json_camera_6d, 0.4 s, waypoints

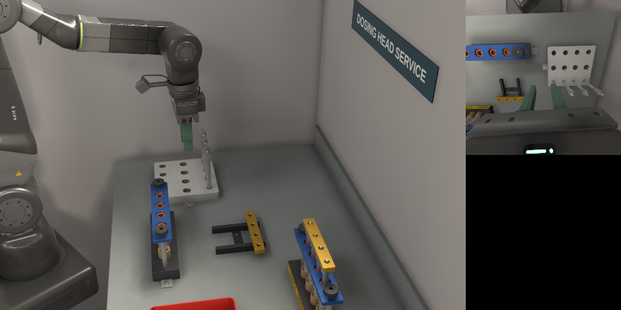R -105 -32 1273, 2 86 51, -21 -50 84, 30. Camera 809, -2 -86 -51
{"arm": {"position": [-0.105, -0.032, 1.273], "rotation": [-0.978, 0.122, -0.169, -0.208, -0.498, 0.842], "gripper": 0.030}}

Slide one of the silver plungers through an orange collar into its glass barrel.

{"arm": {"position": [-0.084, -0.043, 1.295], "rotation": [-0.489, 0.460, -0.741, -0.872, -0.239, 0.427], "gripper": 0.030}}
